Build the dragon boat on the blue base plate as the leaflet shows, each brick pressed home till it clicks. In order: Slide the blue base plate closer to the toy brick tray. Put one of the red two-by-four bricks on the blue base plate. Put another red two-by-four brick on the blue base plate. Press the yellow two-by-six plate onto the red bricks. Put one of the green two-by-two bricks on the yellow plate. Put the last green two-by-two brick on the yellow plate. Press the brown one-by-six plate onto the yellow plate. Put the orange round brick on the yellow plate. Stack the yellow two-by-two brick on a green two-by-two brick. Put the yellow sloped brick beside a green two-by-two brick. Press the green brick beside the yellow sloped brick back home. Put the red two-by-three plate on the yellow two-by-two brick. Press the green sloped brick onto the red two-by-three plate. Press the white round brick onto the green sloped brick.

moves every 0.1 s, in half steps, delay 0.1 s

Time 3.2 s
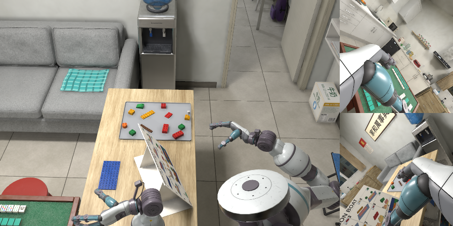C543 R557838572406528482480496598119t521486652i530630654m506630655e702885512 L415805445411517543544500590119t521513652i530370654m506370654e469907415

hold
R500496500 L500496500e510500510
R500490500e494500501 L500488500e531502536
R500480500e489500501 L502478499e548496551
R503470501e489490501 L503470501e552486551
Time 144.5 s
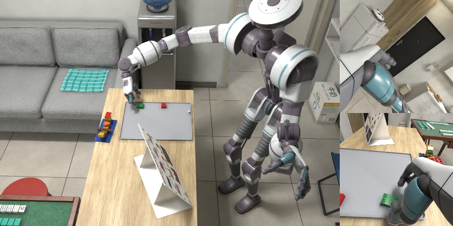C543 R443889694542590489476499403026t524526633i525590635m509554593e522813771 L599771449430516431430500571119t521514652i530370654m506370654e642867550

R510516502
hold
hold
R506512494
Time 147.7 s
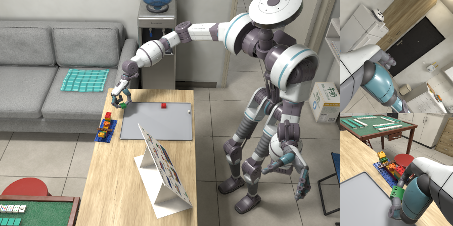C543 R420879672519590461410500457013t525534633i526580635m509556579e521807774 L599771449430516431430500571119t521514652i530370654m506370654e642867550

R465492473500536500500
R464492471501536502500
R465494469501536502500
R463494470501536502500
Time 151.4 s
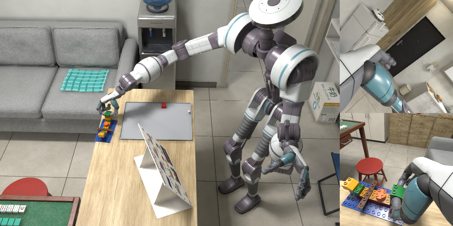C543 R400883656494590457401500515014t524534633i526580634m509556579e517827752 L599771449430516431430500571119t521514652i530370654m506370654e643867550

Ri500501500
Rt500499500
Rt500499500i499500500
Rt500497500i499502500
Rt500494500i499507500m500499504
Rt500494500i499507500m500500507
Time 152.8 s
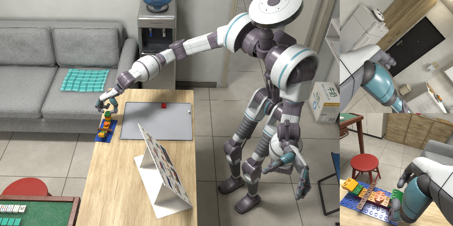C543 R400876656496597476401500515014t524534633i526581636m508554593e510823747 L599771449430516431430500571119t521514652i530370654m506370654e642867550

R507496510536498495500t500506500i501495500
R508500511529500496500t500504500i501495500e478488480
R506508506517500498500t500499500i500499500
R501514502t500498498i500494498m500500498
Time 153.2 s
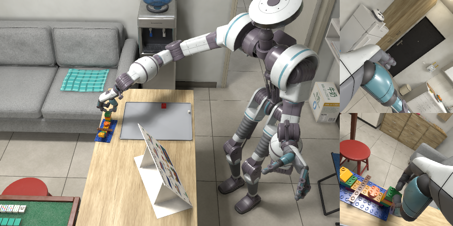C543 R401876658499600498401500515002t524541634i527574636m509555593e506821743 L599771449430516431430500571119t521514652i530370654m506370654e642867550

R500514500t500499500i500499500m499500500
R500516500t500504500
R501516497t500504499i500498499m500499500
R501520497t500505498i500497499m501500496
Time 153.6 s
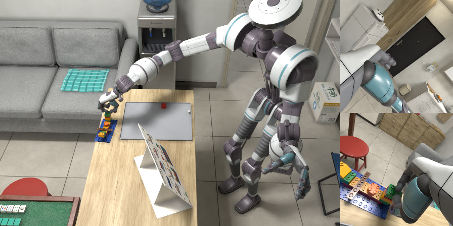C543 R401878659500600500401500515001t524541633i527570634m508554593e506822742 L599771449430516431430500571119t521514652i530370654m506370654e642867550

R501526497t500503499i500498500
R500526496m500500496
R504526495t501501500m500500496
Rt501502500i500500502m500500496
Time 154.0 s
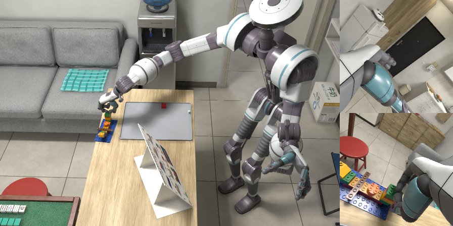C543 R401879659499600499401499515000t524545631i528567632m509554588e506823742 L600771450430516431430500571119t521514652i530370654m506370654e642867550

Ri500500502m500500496
R503524494i499501502m500500496
Rt500500501m500500496
R503526494t500499501i499502503m500501497
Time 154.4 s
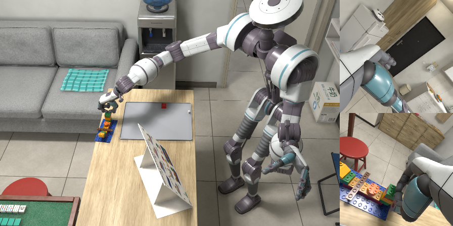C543 R401879659498600499401499515000t524547631i528567631m509554583e506823742 L600771449430516431430500571119t521514652i530370654m506370654e643867550

R503530494t500498501m500501499
R503534494i499503503m500500501
Rt500498502
Ri499502504
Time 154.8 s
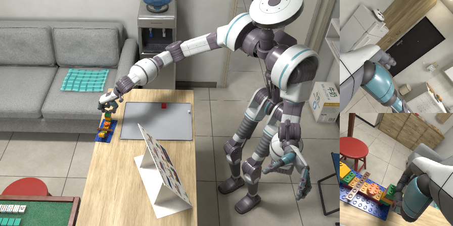C543 R401879659498600499401498515000t524546630i528567630m509555581e506823741 L600771450430516431430500571119t521514652i530370654m506370654e643867550

Rt500499502
Rt500500501i499501503m500501498
R505536493
R504540491m500501498
R504542491
hold
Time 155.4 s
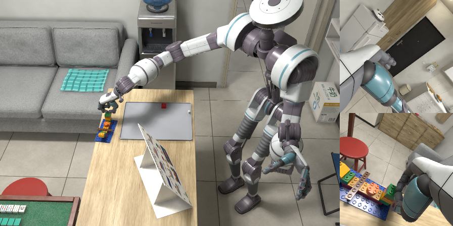C543 R401880659498600499401498516000t524547630i528566630m509556580e506823741 L600771450430516431430500571119t521514652i530370654m506370654e642867550

hold
hold
R504518491t501498502i499503504
R505498493t500495503i498507505m500499505
R509482495t500490504i498513505m500500507
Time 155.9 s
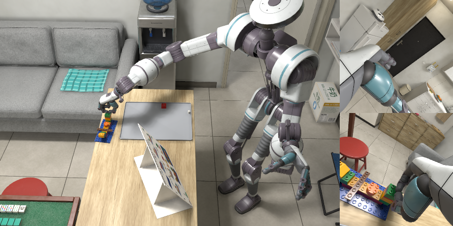C543 R401879658499600499401499515000t524547630i528567631m509556580e506823741 L600771450430516431430500571119t521514652i530370654m506370654e643867550

R521472500t500496502i499507504m500498510
R551478511497498499500t500496501i499505502m500499509e515480544
R581492520496494500500t500495500i499505500
R597504525493490499500t500494501i499506500
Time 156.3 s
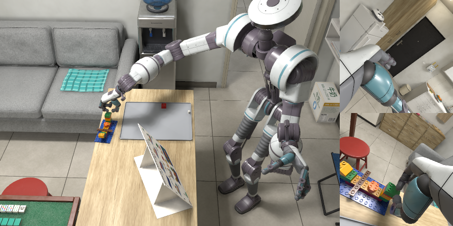C543 R409875659499600499401499514005t524540633i526577636m509554591e510820751 L599771449430516431430500571119t521514652i530370654m506370654e642867550

R603510527488488499500t500495500
R604510528486488499500t500498500
R605510528486486499500e546442591
R605512526487486498500e541430585
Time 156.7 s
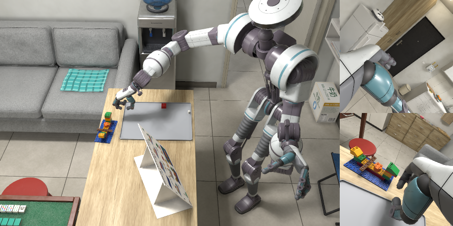C543 R431876665498600490400499505013t524534633i526582635m509554593e521811770 L599770449430516431430500571119t521514652i530370654m506370654e642867550

R603512527486486496500
R603510527485484497500
R604510528485484497500
R603510527485486497500
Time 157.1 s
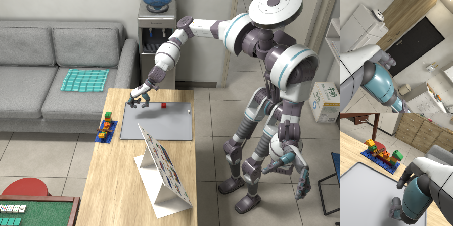C543 R453878670500598481400499494013t524534633i526582635m509554593e528792786 L599771449430516431430500571119t521514652i530370654m506370654e642867550

R603512527486486496500
R605512526486486496500
R604510524486486494500
R605510526486484494500
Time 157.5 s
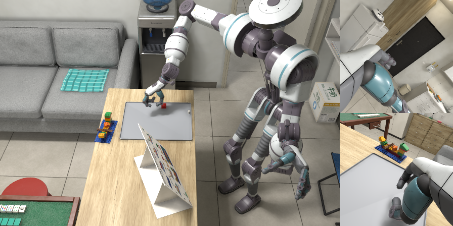C543 R473880675502596472401498486013t524534633i526582635m509554593e528774791 L599771449430516431430500571119t521514652i530370654m506370654e642867550

R603510527486484494500
R603512527487484493500
R604512528487486493500
R603512527487486493500
